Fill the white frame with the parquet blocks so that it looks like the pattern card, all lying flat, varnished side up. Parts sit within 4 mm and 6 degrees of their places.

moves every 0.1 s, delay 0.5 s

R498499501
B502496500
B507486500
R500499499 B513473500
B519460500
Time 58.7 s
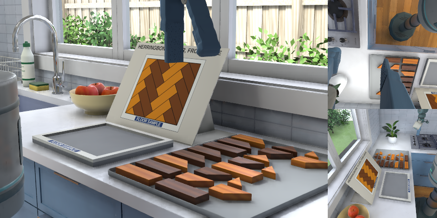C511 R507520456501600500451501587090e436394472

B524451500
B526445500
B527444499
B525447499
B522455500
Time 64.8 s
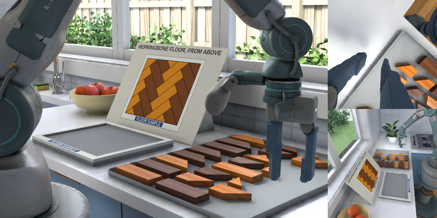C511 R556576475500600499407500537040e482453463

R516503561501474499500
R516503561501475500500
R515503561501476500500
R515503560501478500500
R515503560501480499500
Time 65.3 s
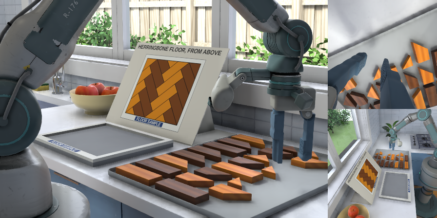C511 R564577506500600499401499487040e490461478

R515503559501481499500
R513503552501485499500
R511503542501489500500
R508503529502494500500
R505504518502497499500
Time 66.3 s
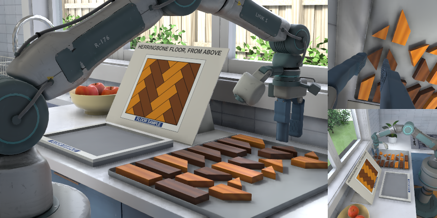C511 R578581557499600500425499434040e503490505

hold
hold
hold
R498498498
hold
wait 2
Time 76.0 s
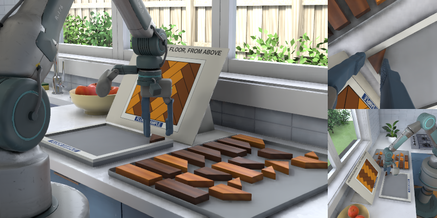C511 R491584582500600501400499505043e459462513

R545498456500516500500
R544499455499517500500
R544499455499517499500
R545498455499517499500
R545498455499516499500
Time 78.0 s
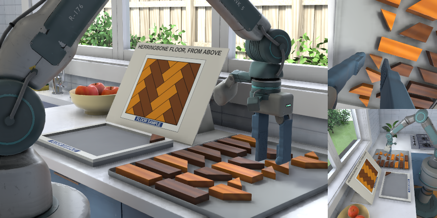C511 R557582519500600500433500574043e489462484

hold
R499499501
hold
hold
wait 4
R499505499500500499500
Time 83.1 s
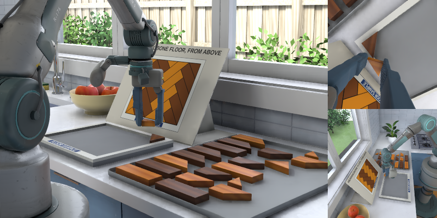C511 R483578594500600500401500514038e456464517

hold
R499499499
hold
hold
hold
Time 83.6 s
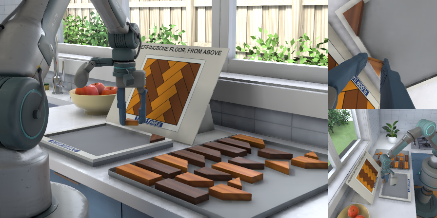C511 R472581605500600500400500505038e451470525

hold
hold
R501499498
R501499497
hold
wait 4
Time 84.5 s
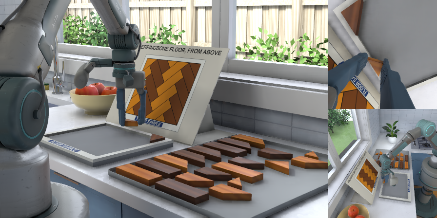C511 R472581605500600500400500505038e451470525

hold
R499501498501499500500
R499504497
R499508497
R500511498
R500509499
R500505499
R501501499
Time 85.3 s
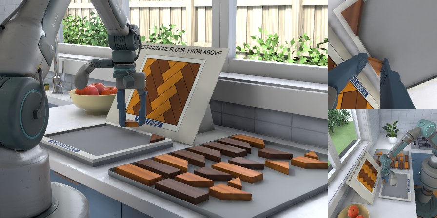C511 R472582604500600500400500504038e451470525

R501499500
hold
R500498500
hold
hold
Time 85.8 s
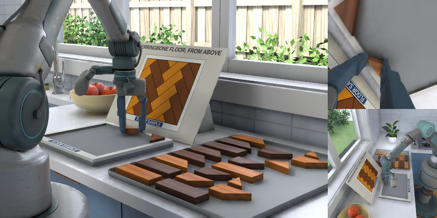C511 R472587604499600500400499504038e451472527

R500499498
hold
hold
hold
R500498499500500500510
R500498499500500500506
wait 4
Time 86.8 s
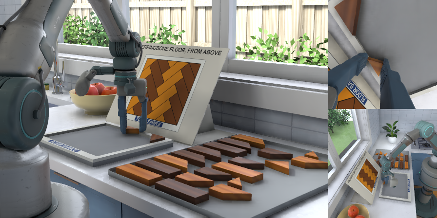C511 R473587605499600500400499504038e451472527

R499499498
R498499498
R498495499
R499490499
R499488499
hold
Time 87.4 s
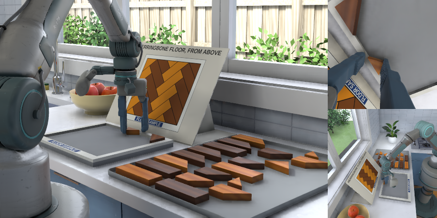C511 R473587605499600500400499504044e452472527

hold
hold
hold
R504490492500502500500
R509482483500506500500
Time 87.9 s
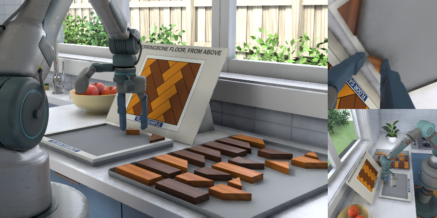C511 R472584605499600500400499504044e451471526

R517482468501514500500
R523489457500522500500
R528495450500529500500
R530497449499534500500
R532498448499537500500
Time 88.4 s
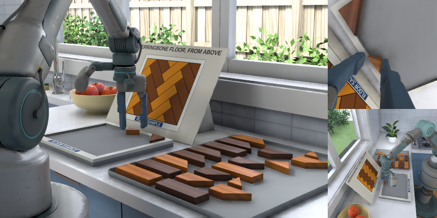C511 R473583604499600500400499505044e451470525

R533498449499540500500
R534499451499542499500
R535499454499543499500
R537499456499543499500
R539498458499544500500
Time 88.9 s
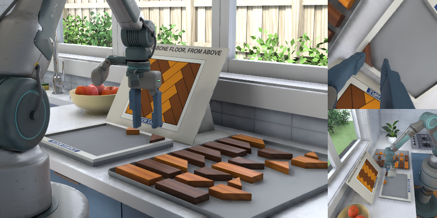C511 R485578583499600501411499545044e455460511

R542499460499544500500
R546499464499544499500
R550499468499542499500
R552499472499540499500
R556499477498537499500
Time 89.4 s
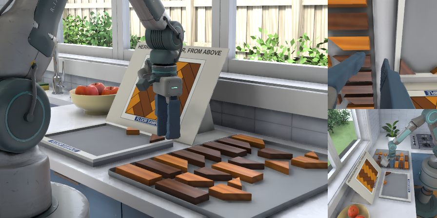C511 R505579557499600501473499596044e463454496

R557500483499533499500
R552503490499526499500
R543505495499518499500
R529507499499509499500
R517509500500503499500
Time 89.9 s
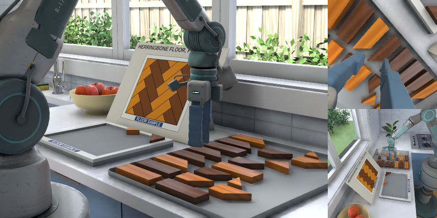C511 R527579542499600501540499592044e472455491

R507507500
R502503500
R500500500500500499500
R499500500
hold
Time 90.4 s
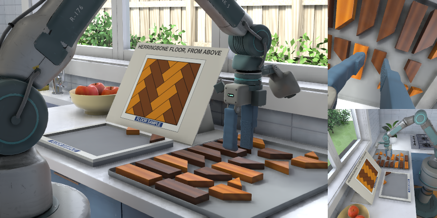C511 R551581537499600500574501567044e487465493

R499499499
hold
hold
hold
hold
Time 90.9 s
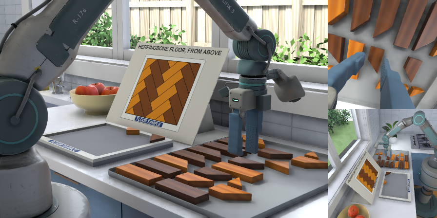C511 R553583537500600500574500567044e488465493

hold
hold
R499499500
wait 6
R498504499500500499500
R497510499501500498500
R498514500
R499513500
R501508501
R502502502
R502500501
R500502500
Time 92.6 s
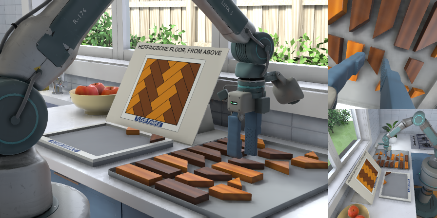C511 R552585537501600500574499567044e488466493

R500503499
hold
hold
hold
hold
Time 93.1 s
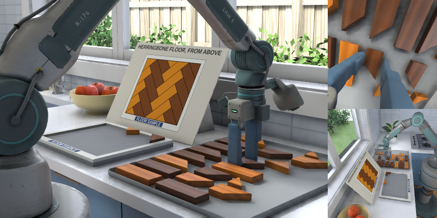C511 R553589538501600501574499567044e490468495

hold
hold
R499499500500500500491
hold
hold
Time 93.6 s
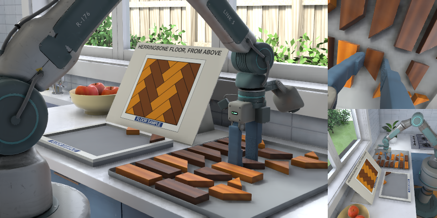C511 R553590538501600501574498567044e490468495

hold
R499493499
R499483499500500499496
R496475499500499499500
R489474499500497500500
R476479501500493501500
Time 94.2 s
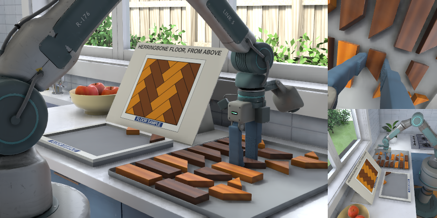C511 R553590538501600501574498567038e490468495

R461484505500486500500
R448490510499478500500
R442495515499472500500
R442498520499468501500
R445499526500465502500
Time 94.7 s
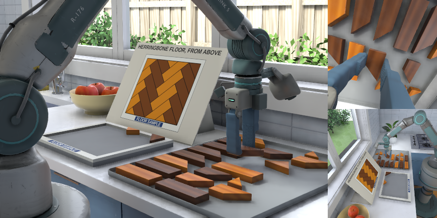C511 R550582538502600501572498569038e486464493

R448499531500463502500
R451499535500462501500
R453499537500460501500
R456499540500460501500
R458499542500460501500
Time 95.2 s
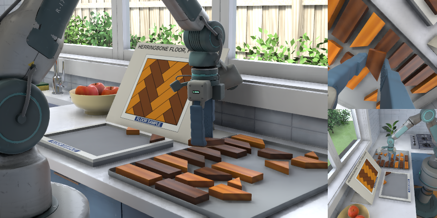C511 R524578545502600500535499594038e471455493

R459499544500461501500
R460499544500461502500
R461499545500462502500
R461499546501463502500
R460499546501465501500
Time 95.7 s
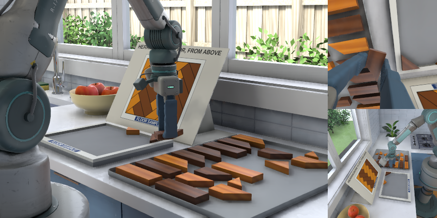C511 R500578565502600500467501594038e461455500

R459499545501468501500
R457499544500470501500
R459500540500474501500
R464502534501480501500
R472503524501487501500
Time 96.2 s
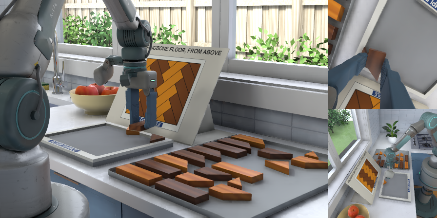C511 R479578588501600500415501552038e453460513

R481505514501493501500
R490505507
R495504502
hold
hold
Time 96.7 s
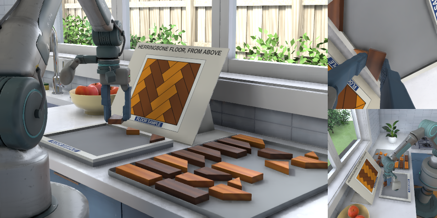C511 R459579608500600499400500509038e445469526

hold
R500499499
hold
hold
hold
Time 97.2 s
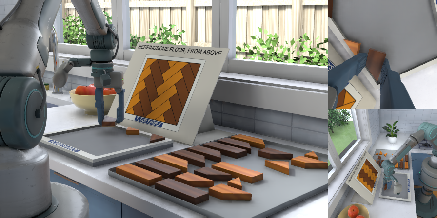C511 R455581612499600500400499505038e443472529

hold
hold
hold
hold
R500498498
hold
R500498498
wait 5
R500501499500499500500
R499505499
R499511499
R499513498
R500511498
R500505499
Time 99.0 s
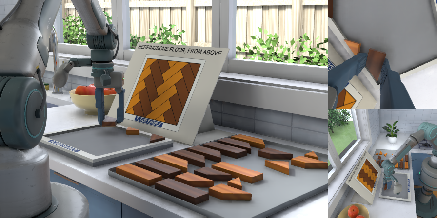C511 R455582611499600500400499505038e443472529

R500501499
hold
hold
hold
hold
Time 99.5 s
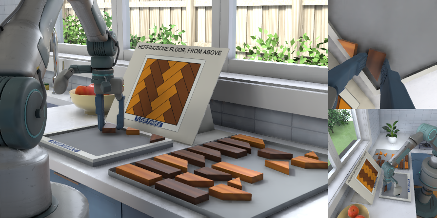C511 R455587612499600500400499505038e443474531

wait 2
R499499498500500500510
R499499498500500500505
hold
R500498499
R500496499500500498500
R500492499500500495500
R501491499500500495500
R506494498500500497500
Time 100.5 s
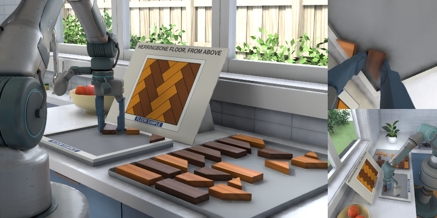C511 R455588611499600500400499505046e443475531

R511497498
R512499498
R511499498
R511499498
R509498498
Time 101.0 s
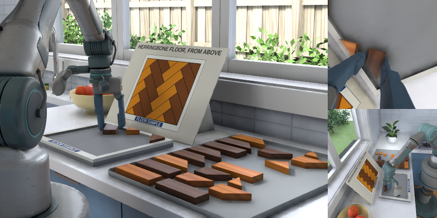C511 R455586612504600500400504505043e442474531

R506498498
hold
R501499499
hold
hold
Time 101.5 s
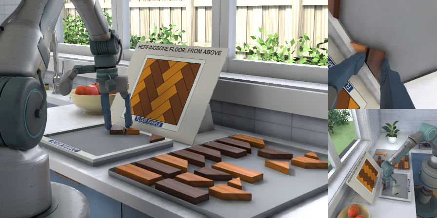C511 R461586611505600499400505505043e444474530

hold
R499492498500500500497
R499485498
R507481495
R517483490
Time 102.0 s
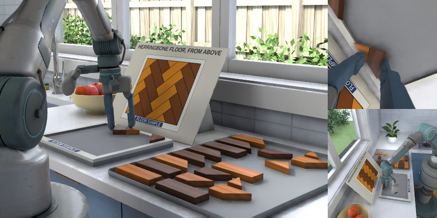C511 R463586611505600499400505505043e445474531

R531488478500499500500
R538493467500496501500
R541497457500493501500
R539498451500490501500
R536498448499488501500
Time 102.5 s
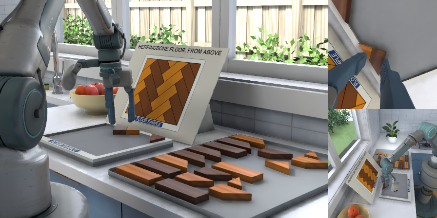C511 R465581610505600499400505505040e445472529

R535498448499487501500
R536498450499487500500
R539498452499486500500
R545499459499486501500
R551499468499487501500
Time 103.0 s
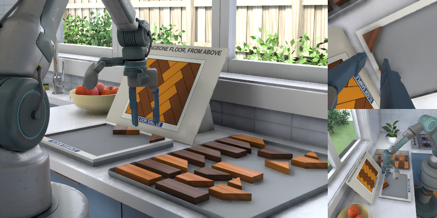C511 R484579591503600500400503493040e453464518

R557499481500486501500
R559499493500485500500
R560500506500485500500
R559500515499484500500
R558500523500484499500
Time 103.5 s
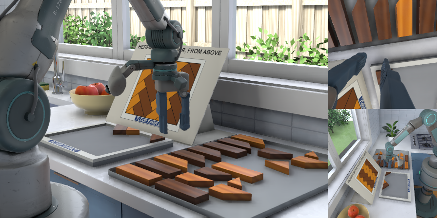C511 R505579568501600500405501469040e462458505

R556500527500486499500
R547502526500490499500
R537505523501493499500
R524507516501496499500
R514508509
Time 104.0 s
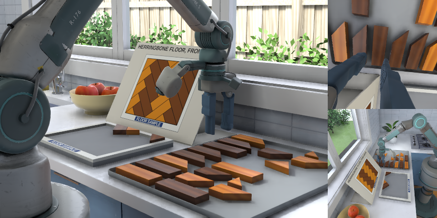C511 R535579569499600500417499444040e478467507

R506506504
R502503501
hold
R499500499
R499499499
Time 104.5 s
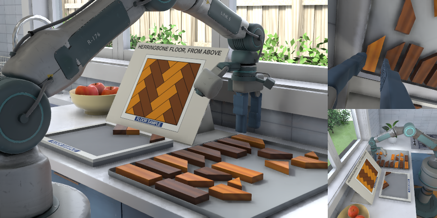C511 R556582581499600500426499433040e493488517

hold
hold
hold
hold
hold
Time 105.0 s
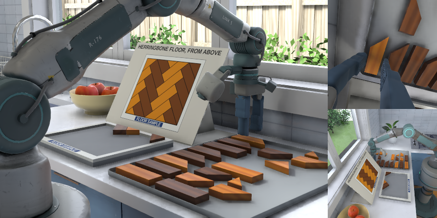C511 R556583581500600500426500433040e493489517

R500504498
R501508499
R501510499
R500507499
R499507498
R499506499
R499503498
R499500498
R499500497
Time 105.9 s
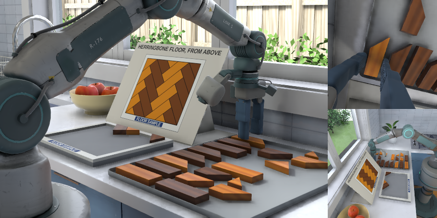C511 R557586581500600500426500433040e494491518

R499502498
hold
hold
R499499499
hold
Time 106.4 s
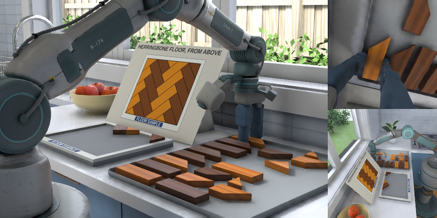C511 R557589581500600500426500433040e494491518

hold
hold
hold
R500498498500501500494
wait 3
R499493499
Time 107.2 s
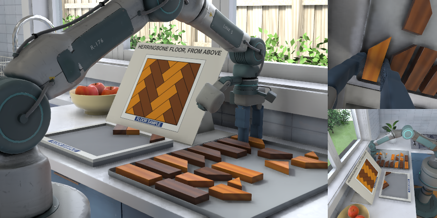C511 R557590581500600500426500433040e494492518

R499483499
R497475496
R492474492
R481479483500499500500
R469485474
R458490466500499500500
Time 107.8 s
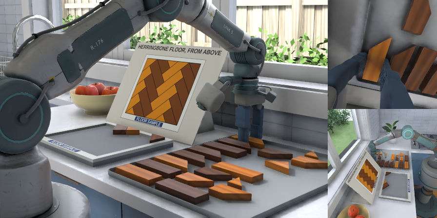C511 R557589581500600500425500433038e494491518

R452494464500498500500
R448497465500495501500
R446498469499492501500
R444498478499489501500
R441498488499486501500
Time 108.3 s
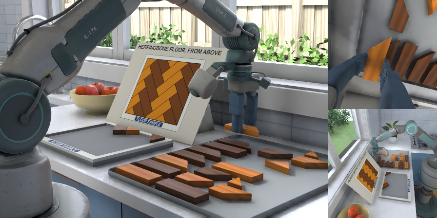C511 R550580575500600500426500433038e488479512

R442499504499482501500
R447499521499479501500
R453499535500478501500
R458499544500478501500
R460498545501479501500
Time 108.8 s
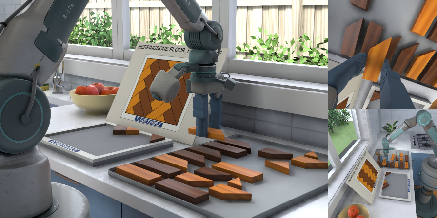C511 R523579560501600501434501425038e472460501

R458498543501480501500
R456500533501482501500
R457501521501485500500
R466503509501489500500
R477504502501494501500
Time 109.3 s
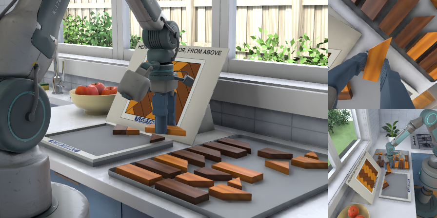C511 R497579571500600499464500407038e460458506

R487505499500497501500
R494504499
hold
hold
hold
